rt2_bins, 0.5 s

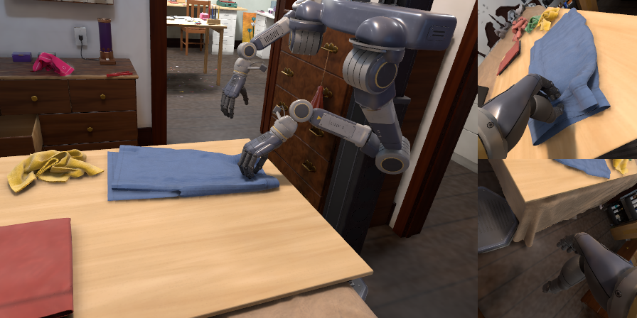R 247 -397 66, -28 -21 -94, 75 56 -35, 90, tips 14 -6 124, 21 99 125, 4 99 125, -13 100 122, -28 99 105. L 302 67 29, 4 0 -100, -100 -7 -4, 10, tips 16 -39 122, 21 -63 124, 4 -66 125, -13 -64 122, -27 -65 110. Base. Camera 605 999 568, -24 -86 -46, -97 22 9

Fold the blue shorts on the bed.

0 128 128 128 128 128 128 16 128 128 128 128 128 128 128 128 128 128 128 128 128 128 128 129 128 128 128 128 128 255 129 117 125 128 133 127 128 132 127 128 128 128 128 129 128 128 128 128
